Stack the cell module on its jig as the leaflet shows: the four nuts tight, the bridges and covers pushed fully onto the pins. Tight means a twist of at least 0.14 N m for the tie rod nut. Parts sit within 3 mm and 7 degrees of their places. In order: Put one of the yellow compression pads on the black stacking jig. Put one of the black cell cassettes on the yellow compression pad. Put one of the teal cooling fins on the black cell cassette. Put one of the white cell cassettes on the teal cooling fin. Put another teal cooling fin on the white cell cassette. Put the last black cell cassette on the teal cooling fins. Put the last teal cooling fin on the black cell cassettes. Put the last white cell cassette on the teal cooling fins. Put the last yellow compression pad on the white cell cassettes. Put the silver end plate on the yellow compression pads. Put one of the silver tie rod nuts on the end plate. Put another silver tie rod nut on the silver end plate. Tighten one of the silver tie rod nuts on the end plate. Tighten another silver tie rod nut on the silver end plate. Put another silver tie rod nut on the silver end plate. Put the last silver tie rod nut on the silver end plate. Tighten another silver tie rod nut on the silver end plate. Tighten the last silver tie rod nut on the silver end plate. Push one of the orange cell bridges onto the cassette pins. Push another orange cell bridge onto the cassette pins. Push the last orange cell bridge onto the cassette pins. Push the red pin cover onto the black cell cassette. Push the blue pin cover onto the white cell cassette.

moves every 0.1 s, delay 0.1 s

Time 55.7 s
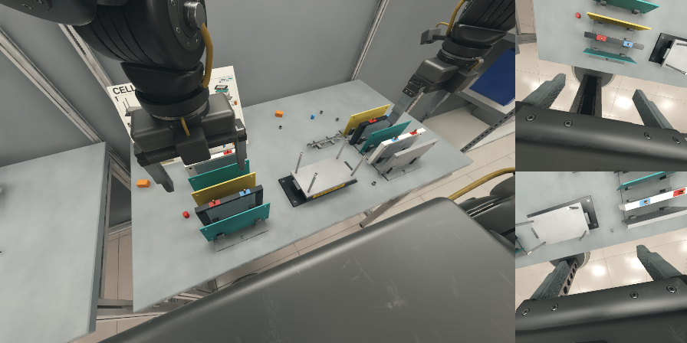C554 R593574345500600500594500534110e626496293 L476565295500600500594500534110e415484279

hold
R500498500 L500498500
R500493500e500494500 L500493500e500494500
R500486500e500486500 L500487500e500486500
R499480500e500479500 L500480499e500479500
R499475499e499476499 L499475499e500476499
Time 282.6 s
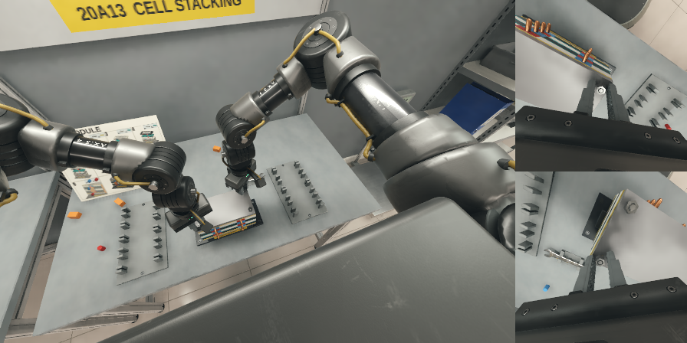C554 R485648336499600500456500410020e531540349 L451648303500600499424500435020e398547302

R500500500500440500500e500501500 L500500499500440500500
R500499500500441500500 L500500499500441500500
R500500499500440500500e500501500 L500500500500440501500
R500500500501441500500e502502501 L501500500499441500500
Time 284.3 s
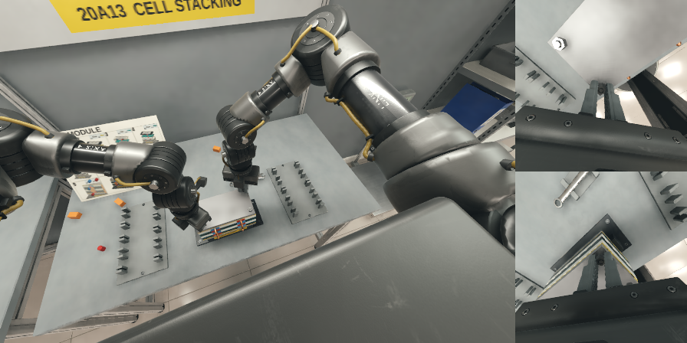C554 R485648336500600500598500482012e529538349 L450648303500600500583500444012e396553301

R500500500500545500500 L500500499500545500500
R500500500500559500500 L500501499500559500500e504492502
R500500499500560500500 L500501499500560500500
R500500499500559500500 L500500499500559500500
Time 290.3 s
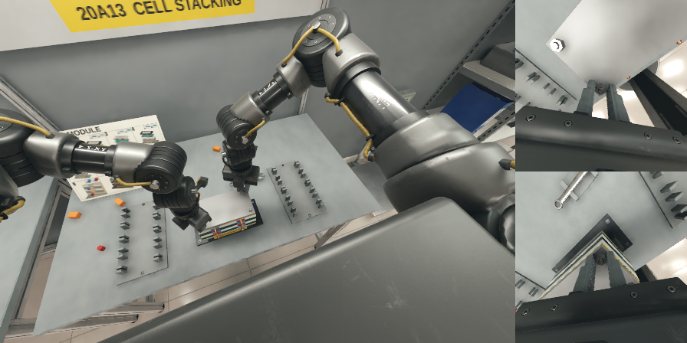C554 R485648336499600501598501481020e530538349 L450648303500600500583500444020e396554301

R500499500500500500480 L500500500500500500480
L500500500
hold
hold
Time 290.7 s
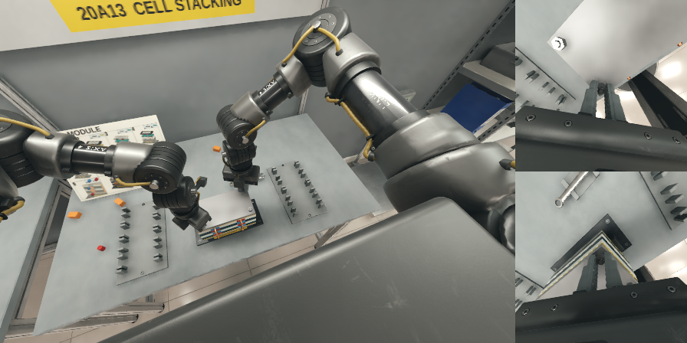C554 R485648336499600500598501482013e530538349 L450648303500600500583500444013e396554301

hold
hold
hold
hold
R499500500
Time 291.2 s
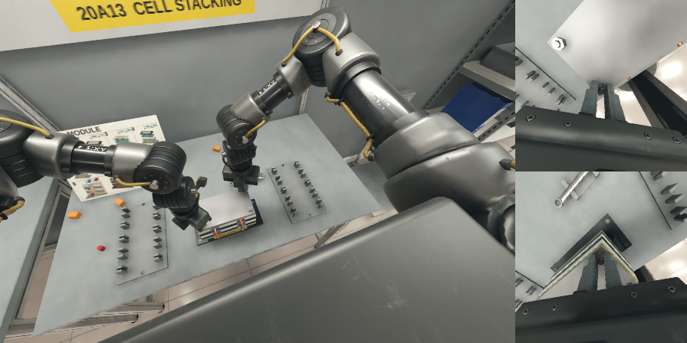C554 R485648336499600500598501482012e530538349 L450648303500600500583500444012e396554301

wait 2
R499500500500522500500 L500499500500522500500
R499500500500545500500 L500500500500545500500e504491502
R499500500500558500500 L500500500500558500500
R499500499500560501500 L500500499500559500500
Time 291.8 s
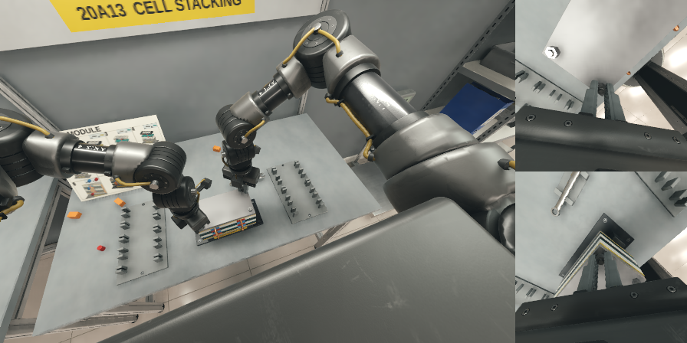C554 R485648336500600500590501456012e531540349 L451648303500600500565500424012e396553301

R499500499500559501500 L500500499500559500500
R500500499500559501500 L500500499500559500500
R500500499499559501500 L500500499500559500500e505491502
R500500498499559501500 L500500499500559500500
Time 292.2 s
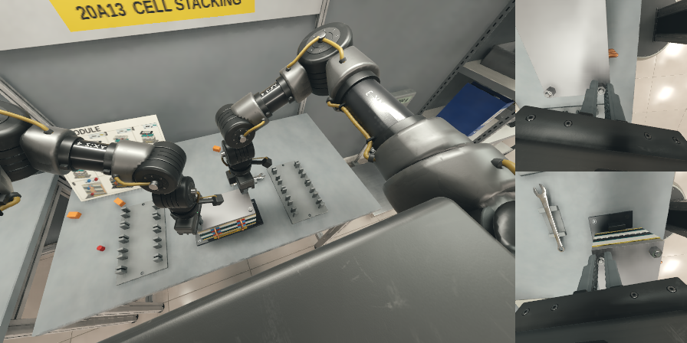C554 R484648336500600501530501405012e533544350 L451648303500600500490500401012e397550301

R500500498499559500500e504508502 L500500499500559500500
R500500498499559500500 L500500499500559500500
R500500497499560500500 L500500499500560500500
R500500497499559500500 L500500499500559500500
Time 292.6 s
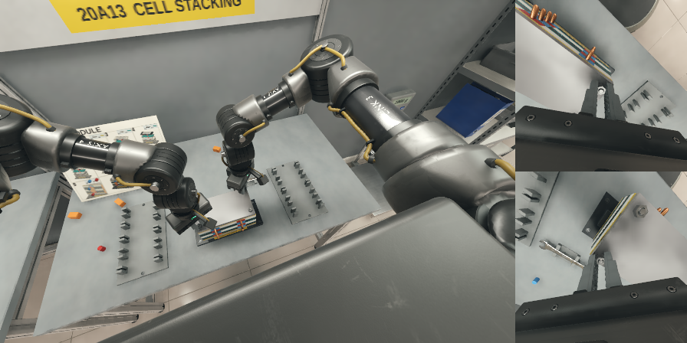C554 R484649336499600501452500412012e535549351 L450649303500600499421500438012e399548302

R500500497499559500500 L500500499500560500500
R499500497499558501500 L500500499500559500500e503492501
R499500496499559501500e502510500 L500500499500559500500
R499500496499560501500e498500500 L500500499500559500500
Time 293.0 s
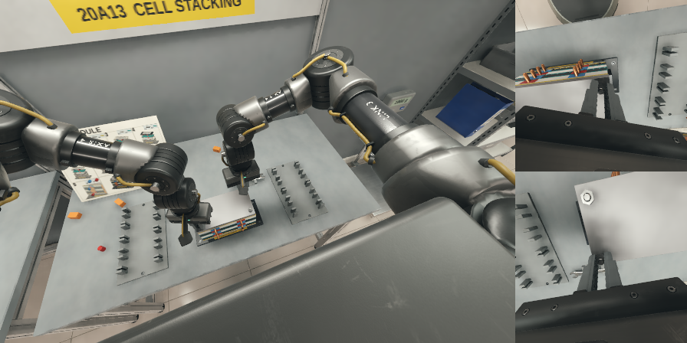C554 R485648336500600501404500473012e537554351 L451649303500600499401500514012e400545302

R499500496499559501500e499496500 L500500499500559499500
R498500496499559501500e500503500 L500500499500560499500
R498500496499559501500e500498500 L500500499500560500500
R498500496499559501500e500499500 L500500499500559500500
